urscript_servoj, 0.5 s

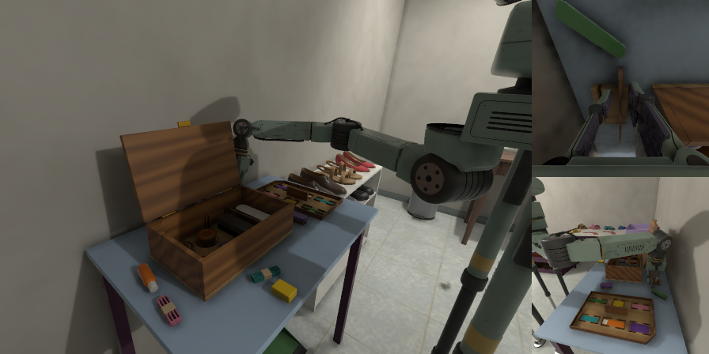R joints 36 93 -92 69 -73 80 121, 861 53 53, 0 27 -96, -100 -1 0, 28. Torso joints 616. Base. Camera 218 647 456, 58 -73 -36, -77 -63 3
servoj([0.6200, 1.6291, -1.6144, 1.1956, -1.2665, 1.4018, 2.1134])
rq_move(196)
set_torso([0.616])
set_base([0.000, 0.000, 0.0000])

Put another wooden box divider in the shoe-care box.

servoj([0.6181, 1.6285, -1.6138, 1.1918, -1.2657, 1.4049, 2.1033])
rq_move(255)
set_base([0.000, 0.000, 0.0001])
